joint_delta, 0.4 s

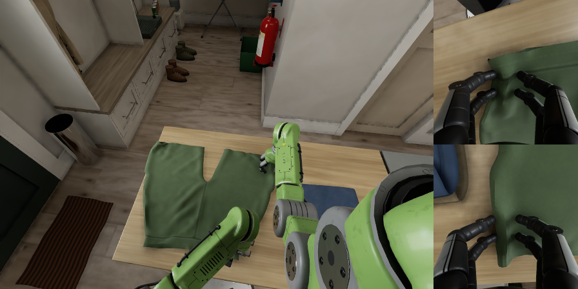R joints 23 6 24 62 143 114 55, 488 -370 835, 0 1 -100, 43 90 1, 33, tips 18 -25 145, 18 25 145, -18 24 145, -18 -24 145. L joints -65 -1 4 97 136 125 72, 231 -121 836, 0 0 -100, 62 78 0, 34, tips 18 26 146, 18 -24 145, -18 -24 145, -18 24 145. Torso joints 814. Base. Camera 102 -19 1651, 57 -15 -81, -25 -97 0

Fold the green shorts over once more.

R492503495497500493512467t500532488i500459482m500459482r500540482 L507495498502505492497466t501467488i500540483m500541482r500459482 B500500500
